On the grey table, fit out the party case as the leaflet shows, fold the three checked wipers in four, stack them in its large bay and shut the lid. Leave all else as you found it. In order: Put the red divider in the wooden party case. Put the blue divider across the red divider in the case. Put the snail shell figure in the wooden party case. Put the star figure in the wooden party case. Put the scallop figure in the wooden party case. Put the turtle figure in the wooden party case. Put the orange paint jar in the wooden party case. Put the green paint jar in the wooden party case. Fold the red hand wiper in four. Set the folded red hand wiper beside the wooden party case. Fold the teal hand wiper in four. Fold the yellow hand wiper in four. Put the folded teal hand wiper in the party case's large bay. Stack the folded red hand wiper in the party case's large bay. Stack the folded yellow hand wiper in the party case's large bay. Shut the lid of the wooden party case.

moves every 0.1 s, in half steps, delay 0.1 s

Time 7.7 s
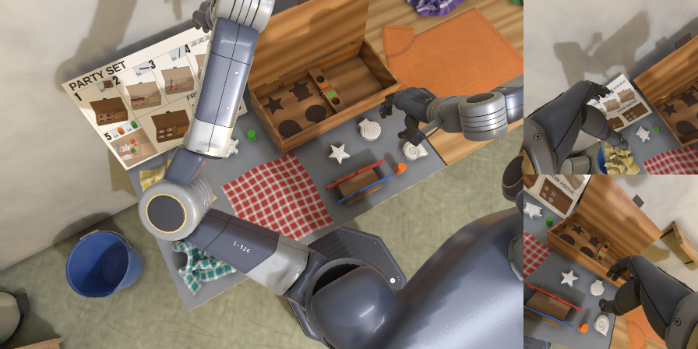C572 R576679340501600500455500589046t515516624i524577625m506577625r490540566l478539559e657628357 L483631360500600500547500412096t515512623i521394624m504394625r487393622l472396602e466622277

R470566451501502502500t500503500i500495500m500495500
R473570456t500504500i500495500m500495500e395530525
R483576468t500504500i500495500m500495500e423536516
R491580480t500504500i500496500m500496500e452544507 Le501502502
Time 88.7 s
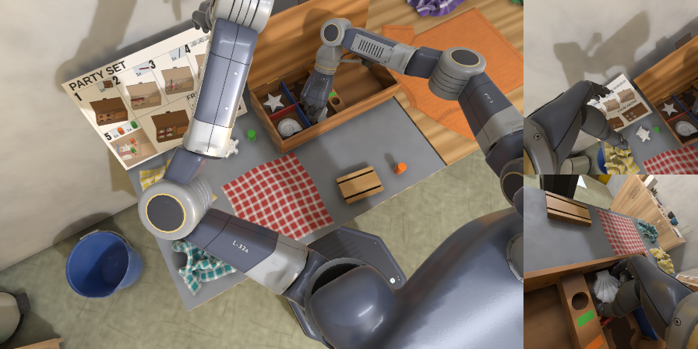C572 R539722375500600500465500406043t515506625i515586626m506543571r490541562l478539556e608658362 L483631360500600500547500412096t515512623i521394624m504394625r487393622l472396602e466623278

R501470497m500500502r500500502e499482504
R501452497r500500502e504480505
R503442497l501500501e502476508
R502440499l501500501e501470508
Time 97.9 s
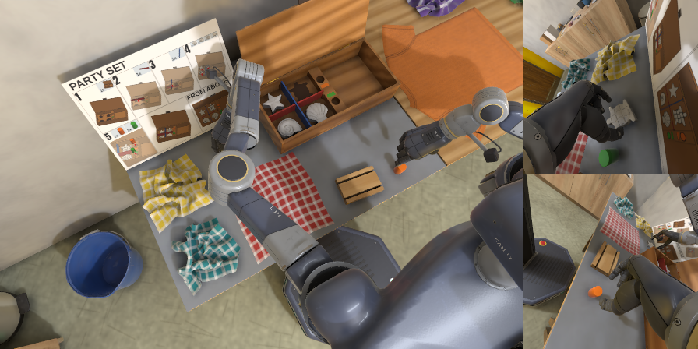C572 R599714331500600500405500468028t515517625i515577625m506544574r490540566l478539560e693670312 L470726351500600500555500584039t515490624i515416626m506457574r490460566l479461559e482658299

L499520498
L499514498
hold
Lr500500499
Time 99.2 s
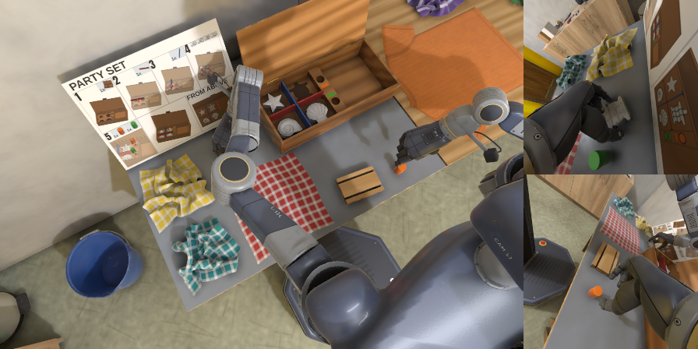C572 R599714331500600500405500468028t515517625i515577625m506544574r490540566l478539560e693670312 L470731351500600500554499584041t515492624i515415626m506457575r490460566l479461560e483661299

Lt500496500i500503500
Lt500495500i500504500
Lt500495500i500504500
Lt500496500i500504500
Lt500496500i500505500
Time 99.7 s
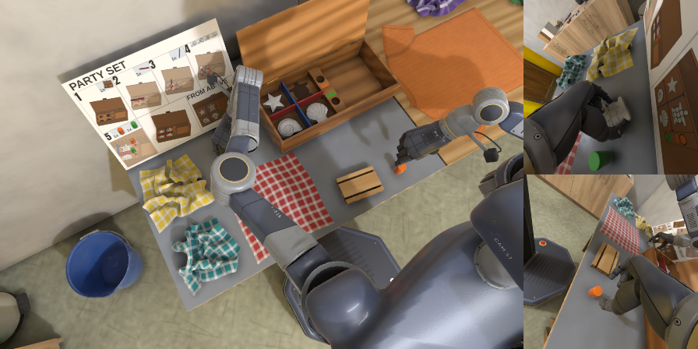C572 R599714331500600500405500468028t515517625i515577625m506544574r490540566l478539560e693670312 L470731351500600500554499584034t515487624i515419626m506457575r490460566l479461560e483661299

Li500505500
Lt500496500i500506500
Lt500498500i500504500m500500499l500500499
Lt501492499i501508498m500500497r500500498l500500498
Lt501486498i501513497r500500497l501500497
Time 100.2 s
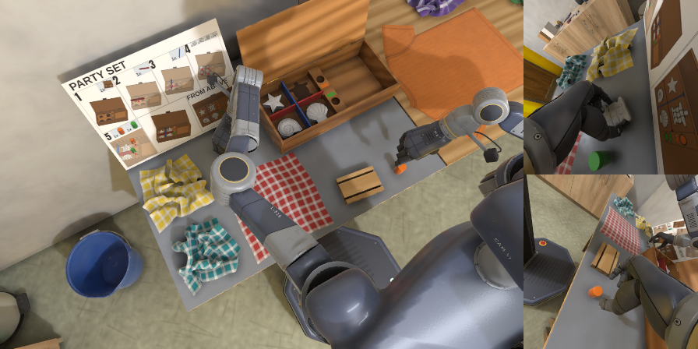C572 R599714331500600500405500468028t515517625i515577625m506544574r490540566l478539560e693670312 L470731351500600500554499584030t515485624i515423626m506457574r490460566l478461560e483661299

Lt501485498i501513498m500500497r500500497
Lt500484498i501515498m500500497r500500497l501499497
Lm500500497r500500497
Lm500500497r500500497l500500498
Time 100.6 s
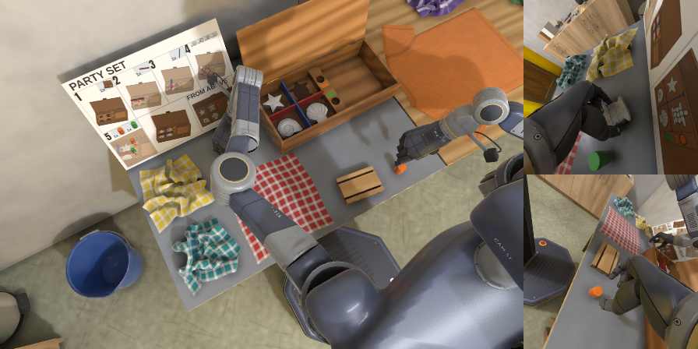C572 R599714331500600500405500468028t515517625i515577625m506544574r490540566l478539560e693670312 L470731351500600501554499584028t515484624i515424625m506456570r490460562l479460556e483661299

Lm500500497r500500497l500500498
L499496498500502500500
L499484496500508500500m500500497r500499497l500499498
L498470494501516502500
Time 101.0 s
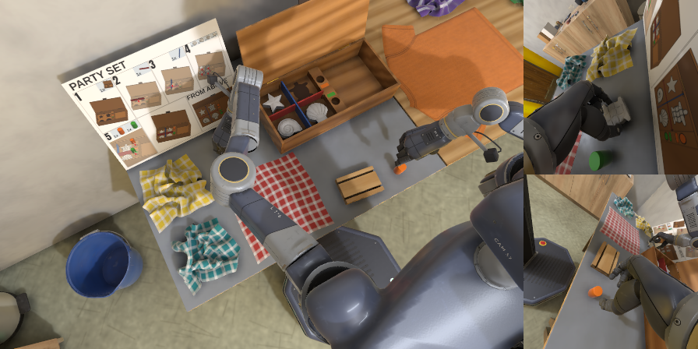C572 R599714331500600500405500468028t515517625i515577625m506544574r490540566l478539560e693670312 L469731351500600500555499583028t515484624i515424626m506456567r490460559l479460554e483661299

Re501500502 L502458493500526500500e481464485
L506454494500532500500i502515497m500499498r500499499l500499498
L511464494500536500500
L515474495500538500500
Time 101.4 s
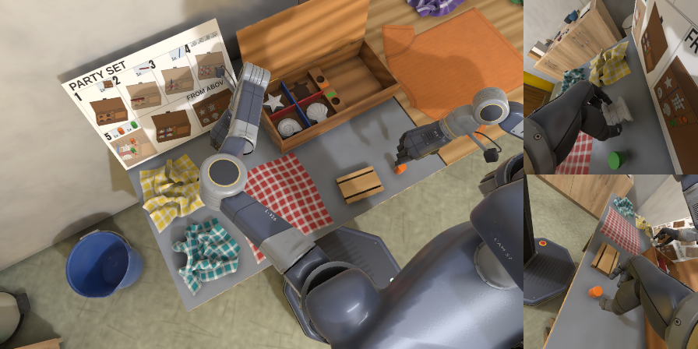C572 R599714331500600500405500468028t515517625i515577625m506544574r490540566l478539560e693670312 L470722350500600501571500570029t515484625i515424625m506456564r490459557l478459551e478654296

L516480497500538500500r499498499
L516480497500536500500
L516482497500536500500e489476485
L516480497500536500500e488474483
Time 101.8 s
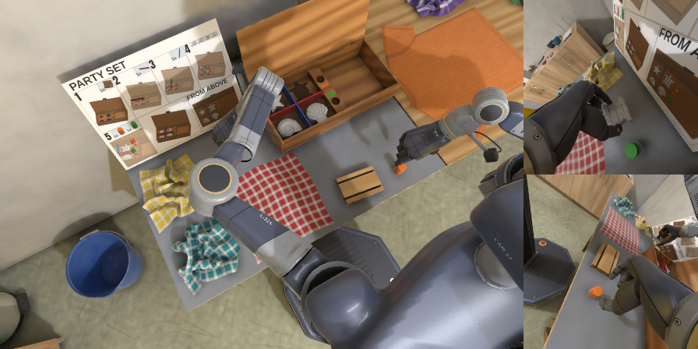C572 R599714331500600500405500468028t515517625i515577625m506544574r490540566l478539560e693670312 L474718350500600500588500548029t515484625i515425625m506455563r490457556l478458551e475650291

L518480496500536500500e488478481
L516480497500536500500e487478479
L515482495500538500500e490476482
L516480497500538500500
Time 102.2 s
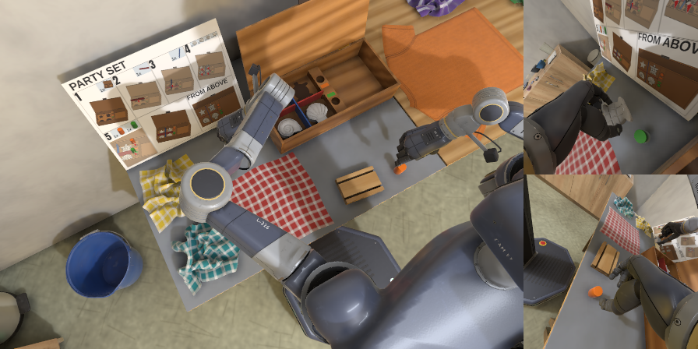C572 R599714331500600500405500468028t515517625i515577625m506544574r490540566l478539560e693670312 L477714350500600500598500521029t515484625i515425625m506455563r490457556l478458551e472644288

L516480497500536500500
L516480497500536500500
L516482497500536500500
L516482497502536499500
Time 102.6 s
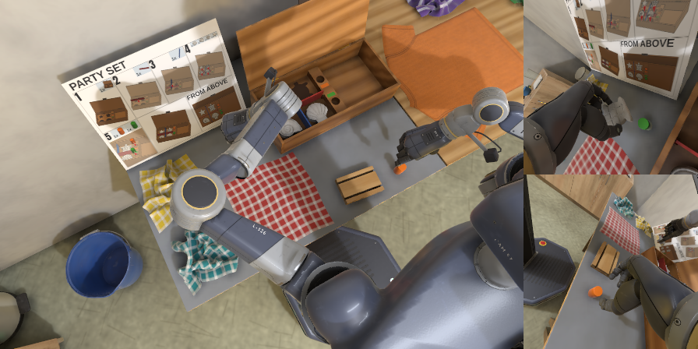C572 R599714331500600500405500468028t515517625i515577625m506544574r490540566l478539560e693670312 L481710349500600500600500493029t515484625i515425625m506455563r490457556l478458551e470640283

L518482498501538497500e490482476
L519484500500538500500e494482481
L520486504500536500500e495488485
L522490510500536500500e494494487
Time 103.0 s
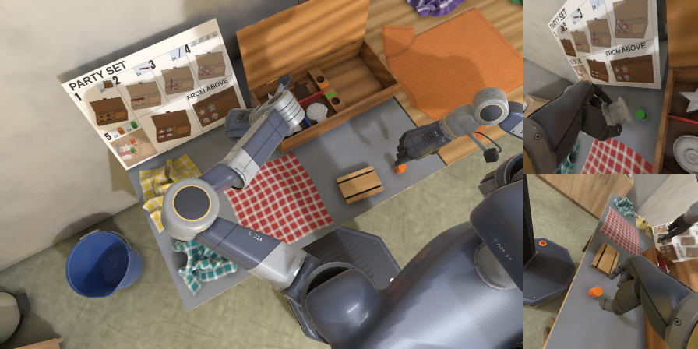C572 R599714331500600500405500468028t515517625i515577625m506544574r490540566l478539560e693670312 L485707350500600500594500466029t515484625i515425625m506455563r490457556l478458551e467636278

L523492512500536500500e494498489
L523496514500536500500e495500491
L526496517502538499500e496502493
L527496519502538499500e496504495
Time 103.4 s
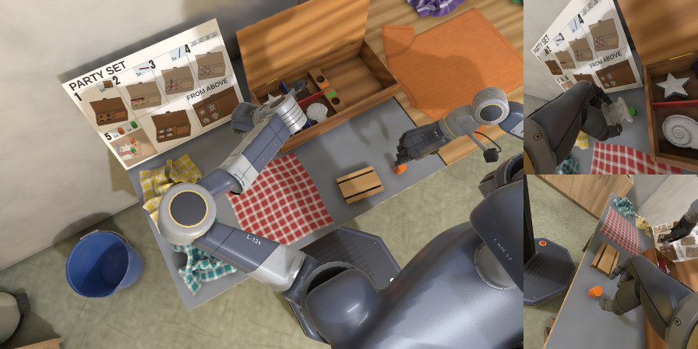C572 R599714331500600500405500468028t515517625i515577625m506544574r490540566l478539560e693670312 L490705353500600500581500441029t515484625i515425625m506455563r490457556l478458551e466635275

L526498517500536500500e497506497
L526498517500536500500e497506497
L526498517500536500500e497506499
L526498517500536500500e498508501
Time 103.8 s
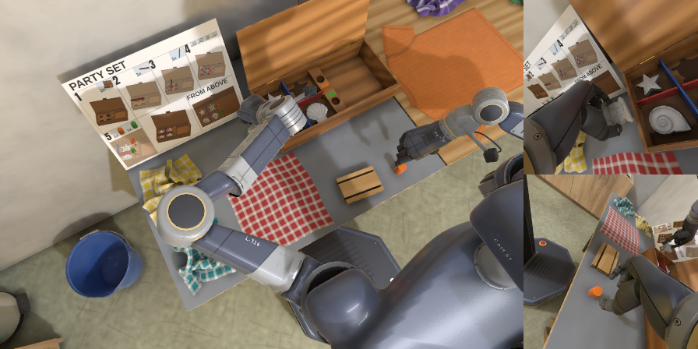C572 R599714331500600500405500468028t515517625i515577625m506544574r490540566l478539560e693670312 L496705357500600500562500421029t515484625i515425625m506455563r490457556l478458551e466636275

L527498519502538499500e498510501
L525498519502538499500e498510501
L524498517500536500500
L526498517499536498500
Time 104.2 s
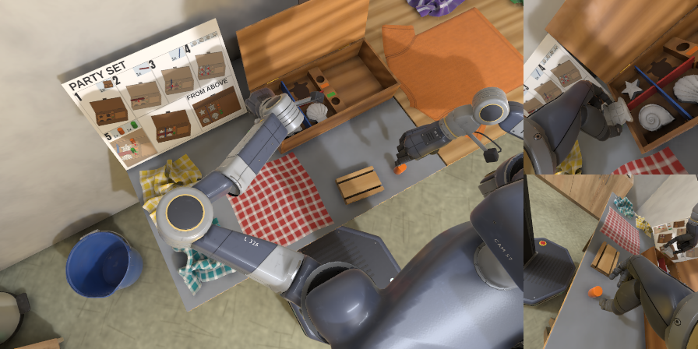C572 R599714331500600500405500468028t515517625i515577625m506544574r490540566l478539560e693670312 L501705362499600500537501407029t515484625i515425625m506455563r490457556l478458551e465637274

L529496518501538497500
L527496519502538499500t502485497
L526498517500536500500e504512511
L526498517500536500500e504512511
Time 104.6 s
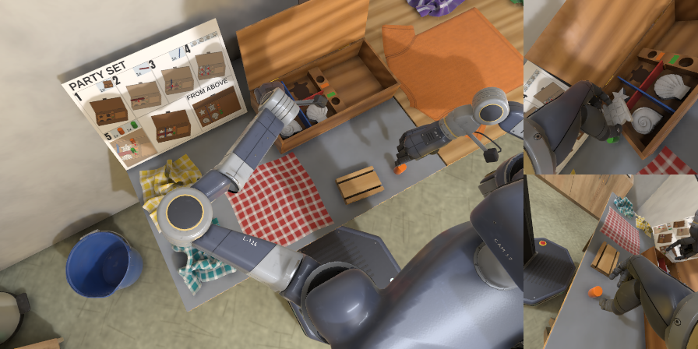C572 R599714331500600500405500468028t515517625i515577625m506544574r490540566l478539560e693670312 L507705366500600500510500400029t515484624i515425625m506455563r490457556l478458551e465641275

L526498517502538499500e504518513
L526498517502538499500
L524498517500536500500
L525498519500536500500
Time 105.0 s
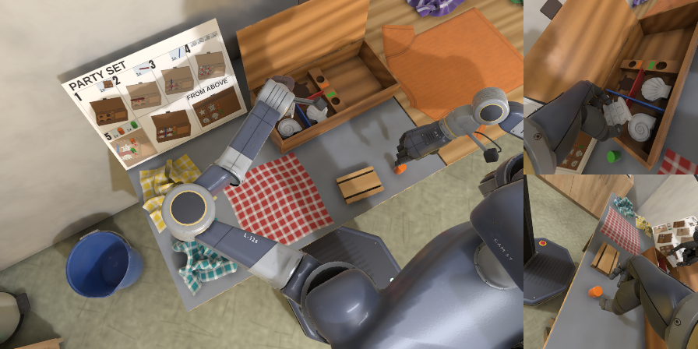C572 R599714331500600500405500468028t515517625i515577625m506544574r490540566l478539560e693670312 L514704371500600500479500402029t516484624i515425625m506455563r490457556l478458551e466646279

L526498521501538502500
L524498522501538502500
L522498524502538499500
L522500529502538499500
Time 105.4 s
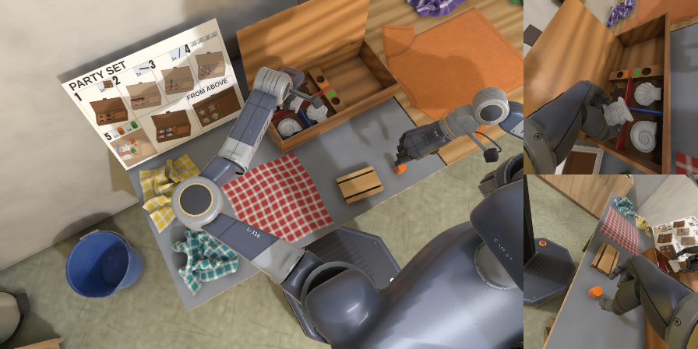C572 R599714331500600500405500468028t515517625i515577625m506544574r490540566l478539560e693670312 L519704376500600500455500410029t516484624i515425625m506455563r490457556l478458551e468651284

L519502534500536500500e535522545
L518502536500536500500e543520549
L518502536501538502500e550518551
L517504534501538502500e557516553
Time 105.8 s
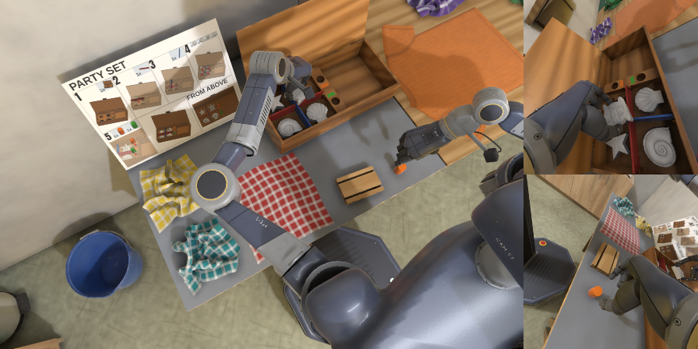C572 R599714332500600500405500468028t515517625i515577625m506544574r490540566l478539560e693669312 L523705384501600500433500426029t516484624i515425625m506455563r490457556l478458551e475657292

L516502537503536501500e563510553
L516502537502536499500e573502552
L512512530502528499500
L507522521501516502500
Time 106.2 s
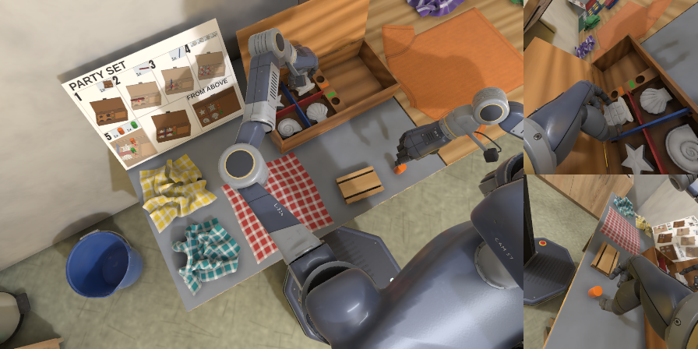C572 R599714332500600500405500468028t515517625i515577625m506544574r490540566l478539560e693669312 L527706392501600500415501447029t516484624i515425625m506455563r490457556l478458551e489659304

L502526514501508502500t500484498
L500524506
L498514501
hold
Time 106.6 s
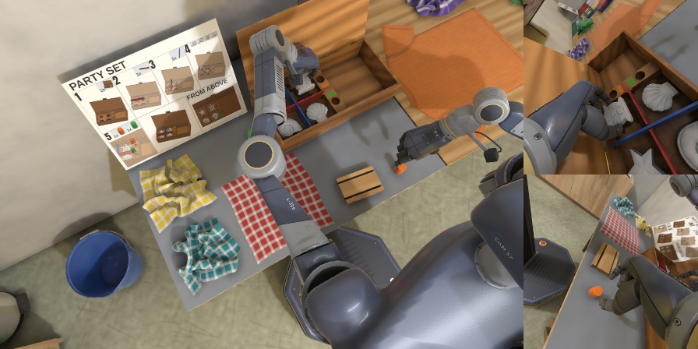C572 R600714331500600500405500468028t515517625i515577625m506544574r490540566l478539560e693670312 L527712395500600500412500452029t515484624i515425625m506455563r490457556l478458551e498661309

hold
hold
L501504497
L501510497
L503516497
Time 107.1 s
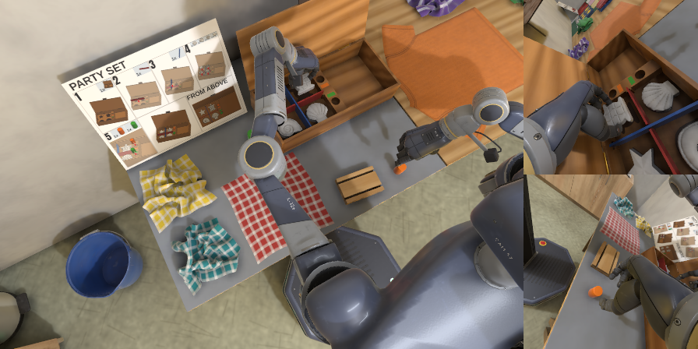C572 R600714331500600500405500468028t515517625i515577625m506544574r490540566l478539560e693670312 L528713396500600500412500452029t515484624i515425625m506455563r490457556l478458551e499661309

L503520497
L501524497
L499526496
L499522496
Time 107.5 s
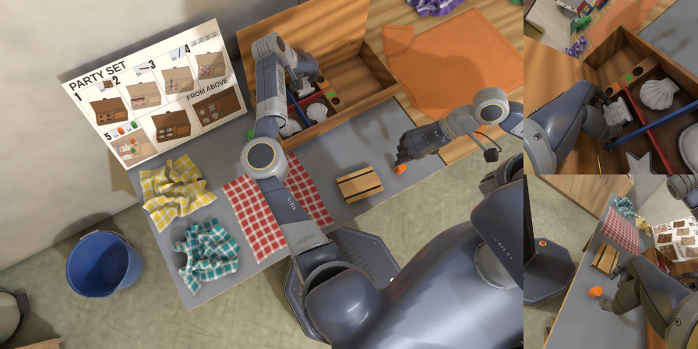C572 R600714331500600500405500468028t515517625i515577625m506544574r490540566l478539560e693670312 L528718396500600500413500452029t515484624i515425625m506455563r490457556l478458551e500663309

L499518498
L501514497
L501508496
L501502496
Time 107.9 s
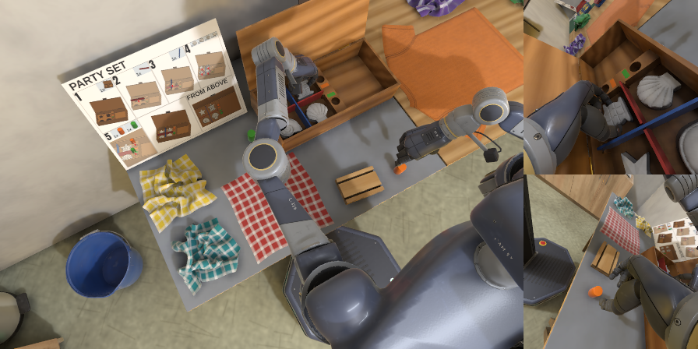C572 R600714331500600500405500468028t515517625i515577625m506544574r490540566l478539560e693670312 L528722396500600500413500451029t515484624i515425625m506455563r490457556l478458551e501666309

L499500496
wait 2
Lt501492499i501507499
Lt500501500i500501500
Lt500502500i500499500
Lt500503500i500498500
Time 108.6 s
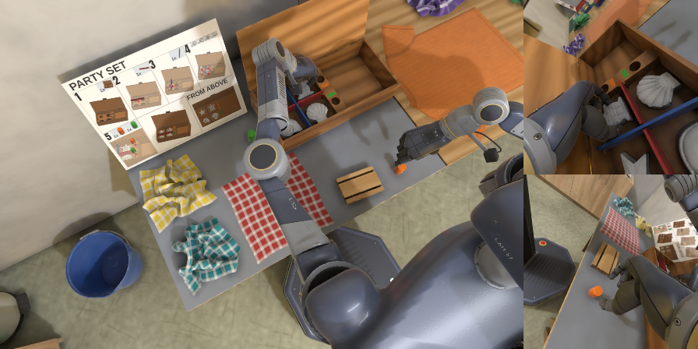C572 R600714331500600500405500468028t515517625i515577625m506544574r490540566l478539560e693670312 L528722396499600500413500452030t515484624i515423625m506455563r490457556l478458551e501666309

Li500498500
hold
Li500499500m500500501r500501501l500500501
hold
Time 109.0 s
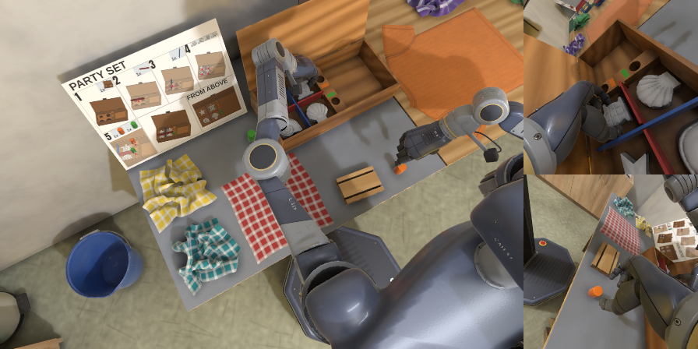C572 R599714331500600500405500468028t515517625i515577625m506544574r490540566l478539560e693670312 L528722396500600500413500452033t515487624i515421625m506455563r490457556l478458551e501666309

Lr500500501
Lm500500501
Lt500499500m500501504r500500502l501502502
Lm500500506r500500504l500501503
L501490496m500500506r500501503l501502505
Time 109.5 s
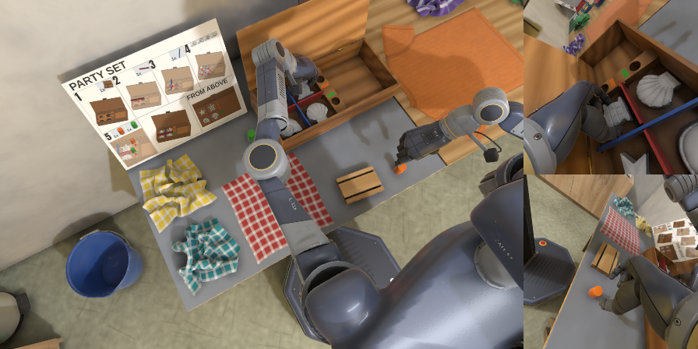C572 R600714331500600500405500468028t515517625i515577625m506544574r490540566l478539560e693670312 L528722396500600500413500452034t515487624i515421625m506456565r490458557l478459552e501666309

L501476496m500500506r500501502l500500503
L499466496r500500502l500500503
L499464496r500500502l501500502
L499464496r500500502l501500502
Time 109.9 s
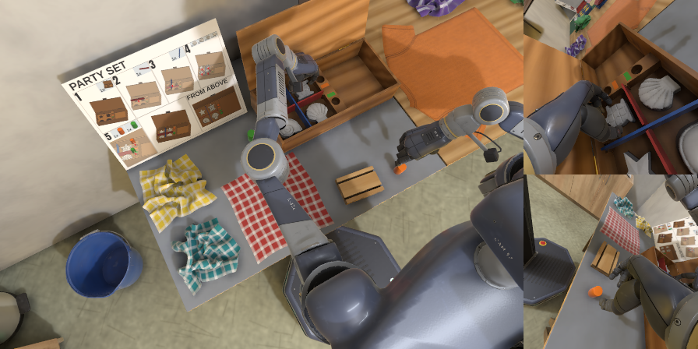C572 R600714331500600500405500468028t515517625i515577625m506544574r490540566l478539560e693670312 L528718396500600500413500452033t515486624i515421625m506456573r490459561l478460557e500664309

L499464496m500500501r500500502
L501472496r500500502l500500501
L501486496
hold
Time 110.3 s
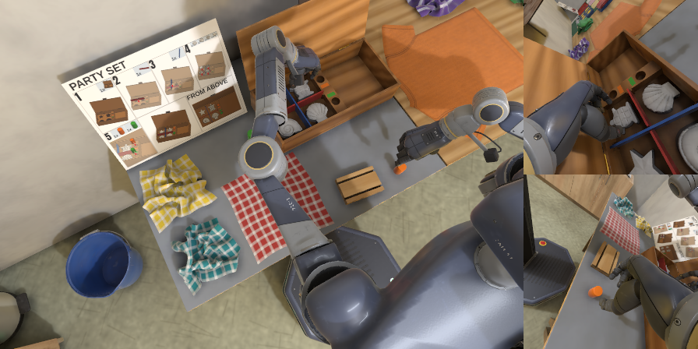C572 R600714331500600500405500468028t515517625i515577625m506544574r490540566l478539560e693670312 L528711396500600500413500452033t515486624i515421625m506456574r490458564l478460559e499661309

L499498496r500501501l501501501
hold
L496492493500498500500t500499500r500501501e492494494
L488484483500494500500e468490485
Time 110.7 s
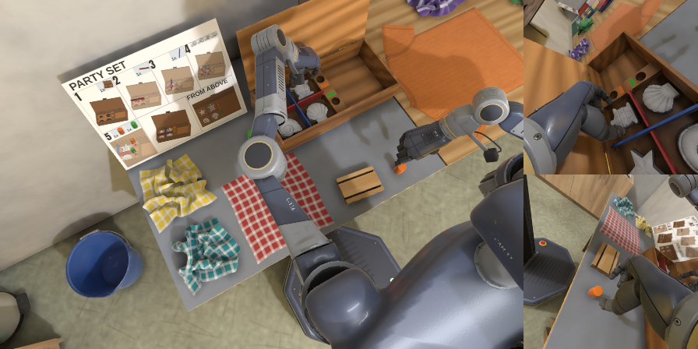C572 R600714332500600500405500468028t515517625i515577625m506544574r490540566l478539560e693670312 L528711395500600500413500451033t515486624i515421625m506456574r490459565l479461560e499661309

L478476471500488500500t500497500i500503500
L468470460499484498500t501493499i501508499m500500497r500500498l500500498
L460472454501478497500t500497500i500503500m500500499r500500501l500499500
L456482453500472500500t500501500i500498500m500500501r500500501
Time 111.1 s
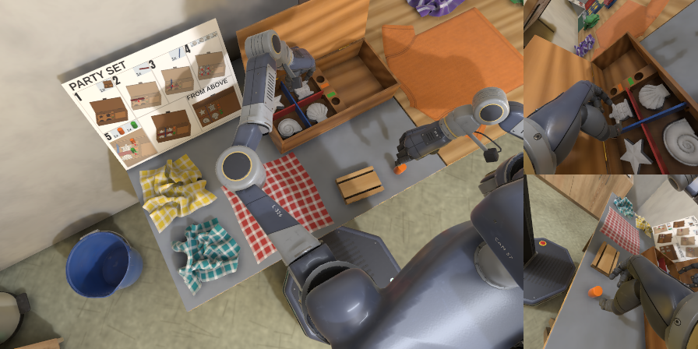C572 R599714331500600500405500468028t515517625i515577625m506544574r490540566l478539560e693670312 L523706389500600500418500443026t515482624i515426625m506456573r490460565l479461559e487659303

L454492454500468500500i500497500l500500501e434488439
L454498454500468500500i500498500m500500501
L454500454500468500500t500499500i500500501
L454500454499468498500t500499500i500500501
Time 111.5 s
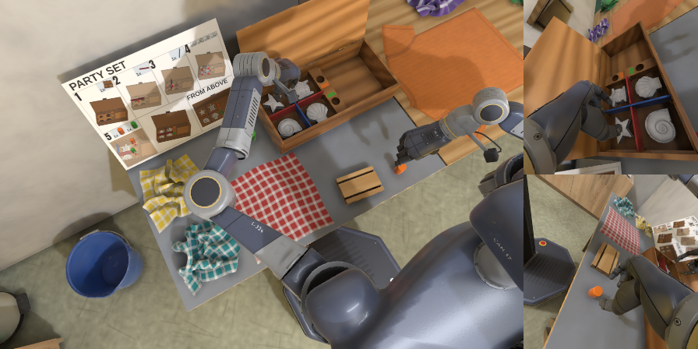C572 R599714331500600500405500468028t515517625i515577625m506544574r490540566l478539560e693670312 L512704378500600501436500423029t515484624i515423625m506456574r490460566l478461560e470657286

L452498454499468498500t500496500i500503500
L451498457500468500500t500499500i500501499e465482444
L452500456500468500500i500501499e470478445
L454500456500468500500e474482443
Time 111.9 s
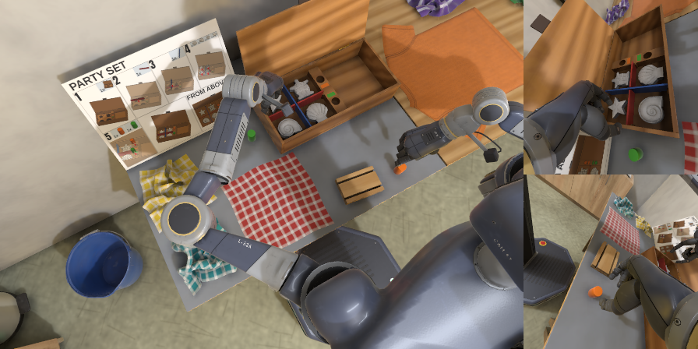C572 R599714331500600500405500468028t515517625i515577625m506544574r490540566l478539560e693670312 L502704370500600501454501411026t515481624i515425625m506456574r490460566l478461560e464655276

L455508458500470500500t500497500i500503500l500500499e480486450
L458522461498474501500t500492499i500508499m500500497r500500497l501500497
L462532468498480501500t500498500i500501500m500500499r500500499l501500500
L471538474500486500500t500502500m500500501r500500501
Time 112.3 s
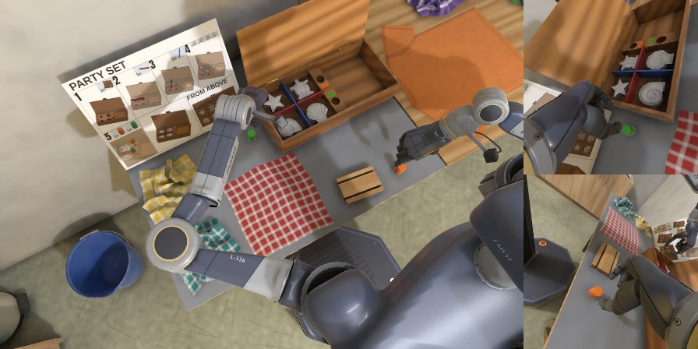C572 R599714331500600500405500468028t515517625i515577625m506544574r490540566l478539560e693670312 L493708362500600500474500404019t515477624i515429625m506456573r490460565l479461558e459652264

L479536479500490500500i500496501
L484528484500494500500r500500501
L491516490
L496506495500498500500
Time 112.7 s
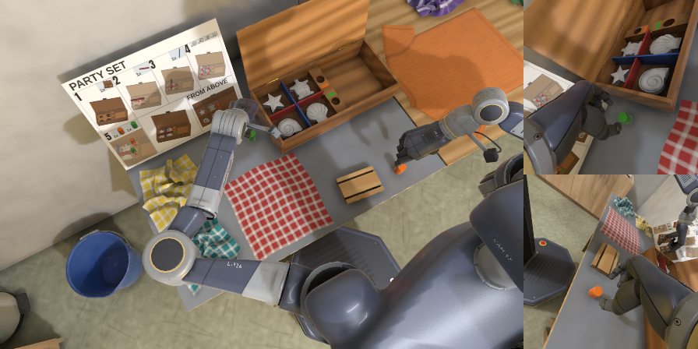C572 R599714331500600500405500468028t515517625i515577625m506544574r490540566l478539560e693670312 L488715358500600500480500402025t515480624i515425625m506456574r490460566l479461560e457655259

hold
hold
R501506497i500499500 L501504497e501496502
R501512497t500502500 L501510497t500499500i500501500
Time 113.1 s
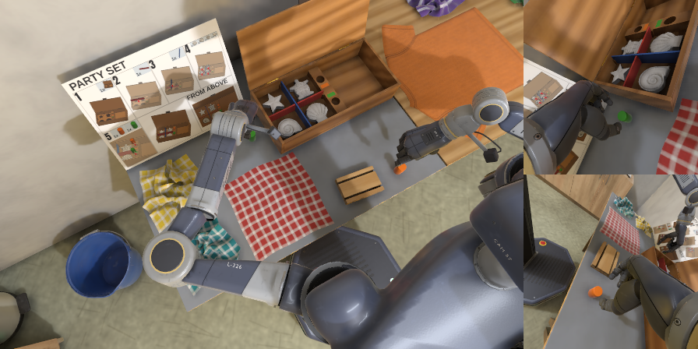C572 R599714331500600500405500468028t515517625i515577625m506544574r490540566l478539560e693670312 L488715358500600500481500402025t515481624i515425626m506456574r490460566l479461560e457656258

R501520496t500506499i500495499m500500499r500500499l501500499 L502516499t500500501
R501526496t500502500i500498500m500499500l501500500 L500522500t500499500
R499528498500502500500t500504500i500496500m500500499l500500499 L500526500
R499528498t500499500i500501500m500500501l500500501 L501526497
